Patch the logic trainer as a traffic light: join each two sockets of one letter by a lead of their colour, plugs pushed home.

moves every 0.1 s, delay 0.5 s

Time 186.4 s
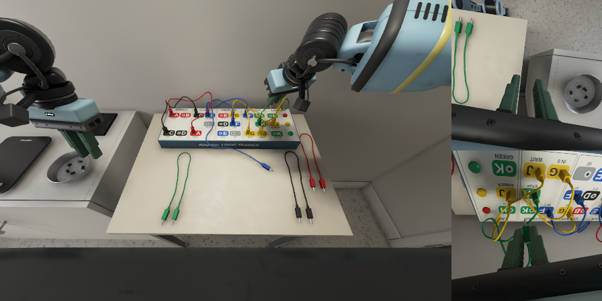C554 R535580359485588545405500469011e605525288 L417580305497596471401500511022e365532266 E500554

R500524500506495504500
R500514500503498502500
hold
hold
hold
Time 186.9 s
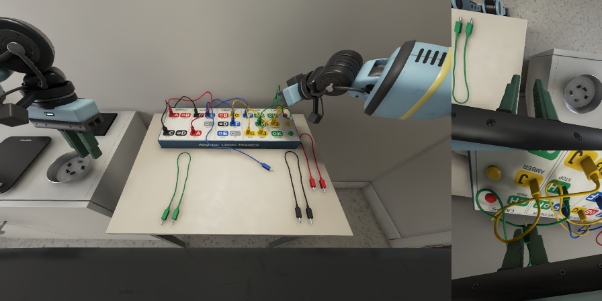C554 R541590367464575556416500446011e614536283 L417580305497596471401500511022e365532266 E500554

R502501497
R505502494
R506503493
R505502494
R497500502
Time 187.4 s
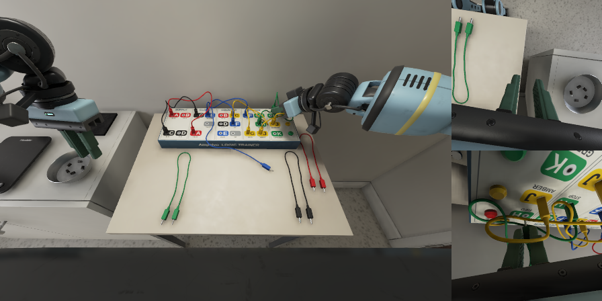C554 R542596367459571558419500442011e616541281 L417580305497596471401500511022e365532266 E500554

R490499510
R490499509
R496499504
hold
hold
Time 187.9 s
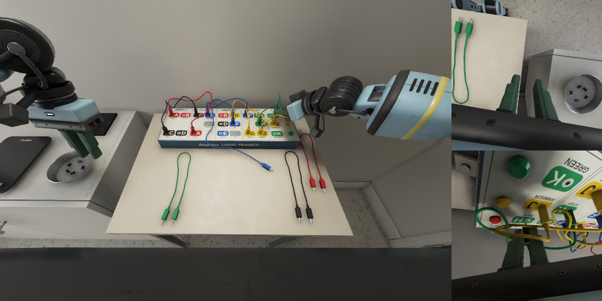C554 R544597365459571558419500442011e618541279 L417580305497596471401500511022e365532266 E500554

hold
R500500501498500499500
R501501501496500497500
R501503500
R500505500499500499500
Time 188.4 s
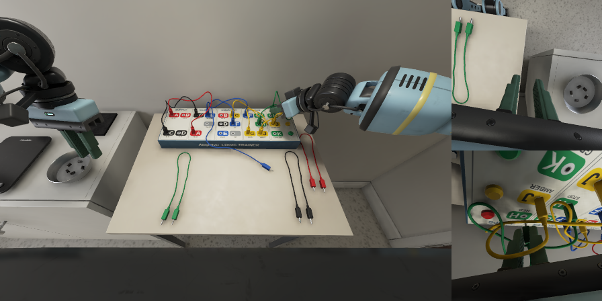C554 R541596368459571558419500442011e615541282 L417580305497596471401500511022e365532266 E500554

R500506500
R500506500
hold
hold
hold
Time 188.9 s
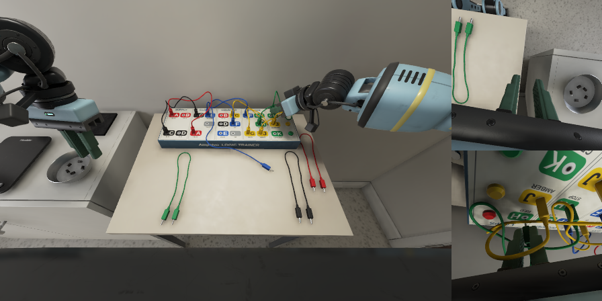C554 R541597368461574555419500442011e614540283 L417580305497596471401500511022e365532266 E500554

R500507500
R500512500499500499500
R500515501e495502504
R500517501498500499500
R500517501
R500515501
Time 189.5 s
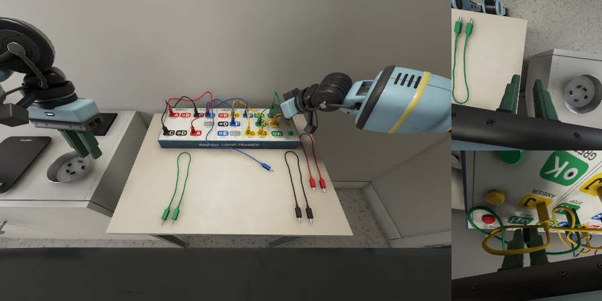C554 R541599368461574555419500442011e614541283 L417580305497596471401500511022e365532266 E500554

R500509501
R500503500498501499500
R500501500
hold
hold
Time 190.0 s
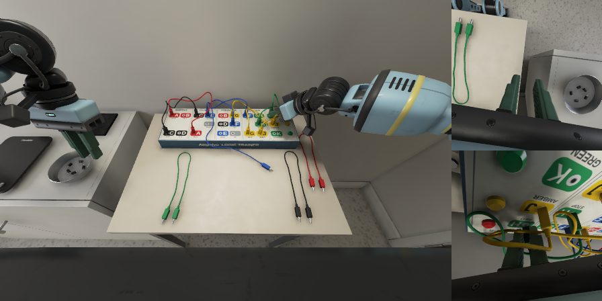C554 R541601369460573556419500442011e614542284 L417580305497596471401500511022e365532266 E500554

R499505502496500497500
R499509502494500496500
R499511502498500498500
R500512501503500501500
R500514501505500503500
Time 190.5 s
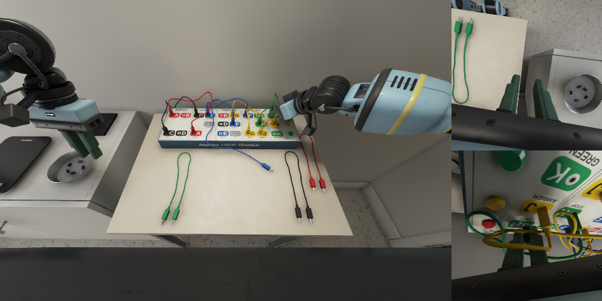C554 R541601368461574555418500442011e614541283 L417580305497596471401500511022e365532266 E500554

R500515501503500503500
R499514501498500499500
R499515502494500496500
R499514502495500496500
R499513502
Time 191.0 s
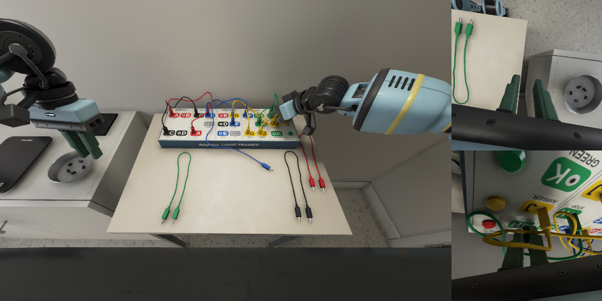C554 R541601369461573556418501442011e613542284 L417580305497596471401500511022e365532266 E500554

R499506501499500499500
R500499501
R500497501500500499500
hold
R499497501501500500500
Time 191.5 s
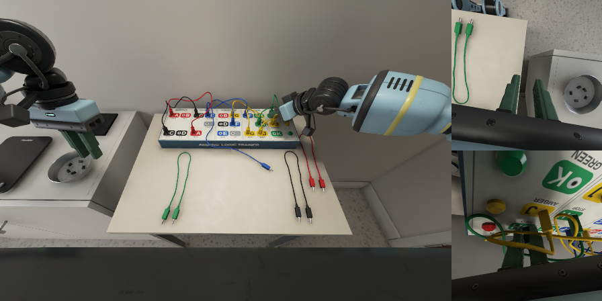C554 R541602369461574555418500442011e613542284 L417580305497596471401500511022e365532266 E500554

hold
R500497501501500500511
hold
R500500499500500500500
hold
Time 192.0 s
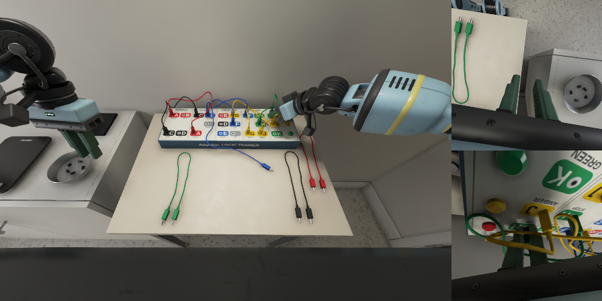C554 R541602368461574554418500442011e613542284 L417580305497596471401500511022e365532266 E500554

R501499499499500499500
R503491497495501497500
R505482494491501494500e494479504
R506475490488503492500e492475505
R507474487486506491500e491476505
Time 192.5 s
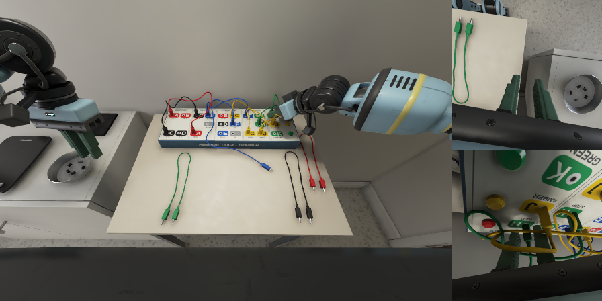C554 R541601368461574555419500442021e614542284 L417580305497596471401500511022e365532266 E500554

R509478483485508491500e490479505
R511480481485508491500
R511485478485508492500
R512492475484509492500
R512494475484509492500
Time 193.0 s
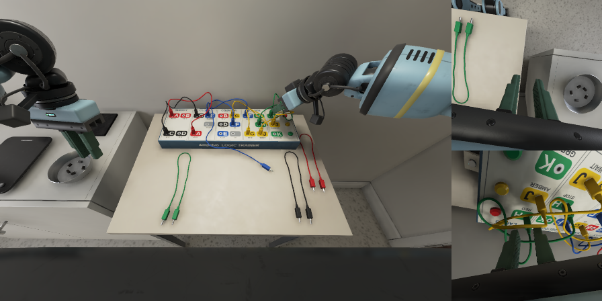C554 R543593365470585544417500445022e612534285 L417580305497596471401500511022e365532266 E500554

R512498473484508493500
R511502472484508494500e496494501
R511504473484508494500e496495501
R511504473484508494500e497497501
R511504473484508495500
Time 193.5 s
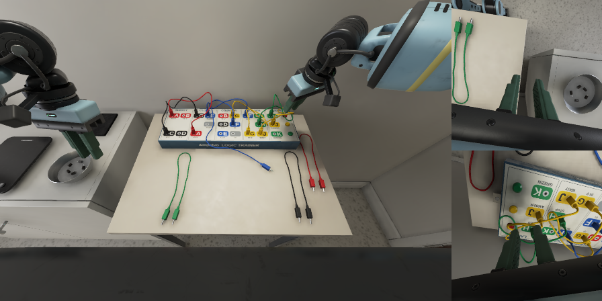C554 R549585353490597521409500458022e608525286 L417580305497596471401500511022e365532266 E500554

R511506473483508496500
R512506473483508496500
R511506473483508497500
R511507473483508497500
R511509473483508498500
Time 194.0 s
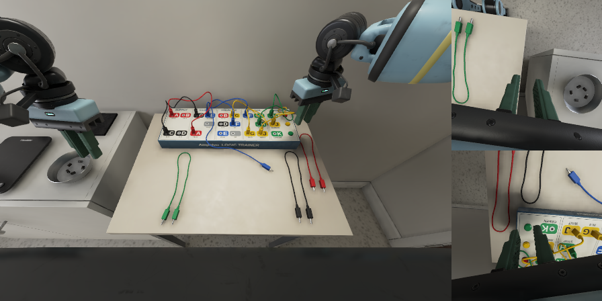C554 R555586338502600492404500472022e606522286 L417580305497596471401500511022e365532266 E500554

R510511474483508498500
R509515476483508499500e502510501
R507518478483508499500
R505522482483508499500
R503526485484508500500
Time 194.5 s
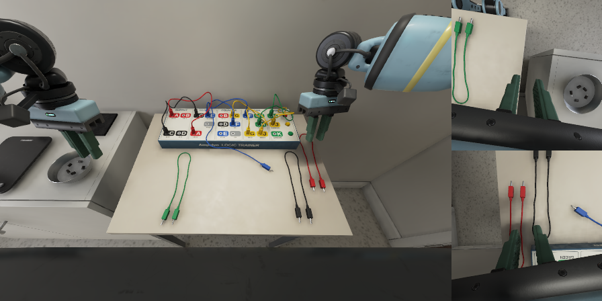C554 R561589323505592461401500487022e607525287 L417580305497596471401500511022e365532266 E500554

R502525490486506501500
R500522494489504501500
R499513497494503500500
R500504499498501500500
hold
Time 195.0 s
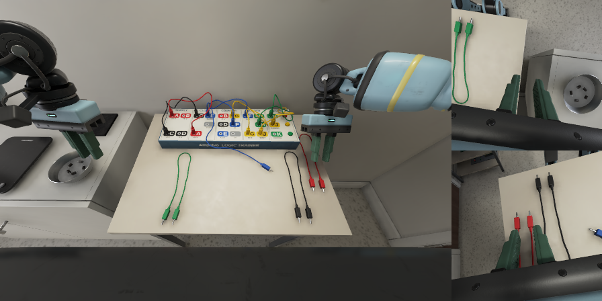C554 R565599312499574433400500502022e608533288 L417581305497596471401500511022e365532266 E500554

hold
R498510492500501500500
R496520485500502500500
R497521484e506504496
R498515488e504503498
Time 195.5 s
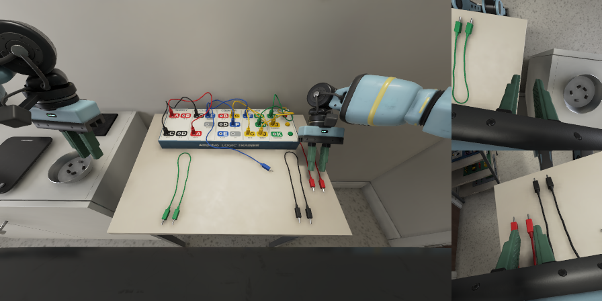C554 R566607309494564424400500508022e605542290 L417581305497596471401500511022e365532266 E500554

R499507493e503502498
hold
R500501499
R500501500500500500478
hold
